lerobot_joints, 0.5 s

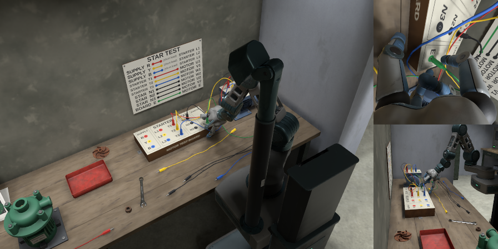R joints 57 -78 28 137 18 -28 52, 592 -66 851, 72 0 -69, 60 -48 64, 54, tips 0 -96 156, 29 0 158, 0 -23 98, -21 0 157. Torso joints 570. Base. Camera -532 624 2006, 67 -32 -67, -49 -87 -7
{"j1.pos": 57.2, "j2.pos": -78.4, "j3.pos": 28.4, "j4.pos": 136.8, "j5.pos": 17.5, "j6.pos": -28.4, "j7.pos": 52.3, "grip.pos": 33, "thumb_x.pos": 0.0, "thumb_y.pos": -96.0, "thumb_z.pos": 156.4, "index_x.pos": 29.2, "index_y.pos": 0.0, "index_z.pos": 157.5, "middle_x.pos": 0.0, "middle_y.pos": -23.4, "middle_z.pos": 97.9, "ring_x.pos": -21.0, "ring_y.pos": 0.0, "ring_z.pos": 157.0, "t1.pos": 570.4, "forward.pos": 0.0, "left.pos": 0.0, "turn_left.pos": 0.0}

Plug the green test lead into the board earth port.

{"j1.pos": 53.0, "j2.pos": -75.2, "j3.pos": 24.4, "j4.pos": 133.2, "j5.pos": 17.8, "j6.pos": -13.0, "j7.pos": 49.4, "grip.pos": 34, "thumb_x.pos": 0.0, "thumb_y.pos": -96.1, "thumb_z.pos": 156.3, "index_x.pos": 28.6, "index_y.pos": 0.0, "index_z.pos": 157.4, "middle_x.pos": 0.0, "middle_y.pos": -23.9, "middle_z.pos": 97.9, "ring_x.pos": -22.5, "ring_y.pos": 0.0, "ring_z.pos": 157.2, "t1.pos": 570.4, "forward.pos": 0.0, "left.pos": 0.0, "turn_left.pos": 0.0}
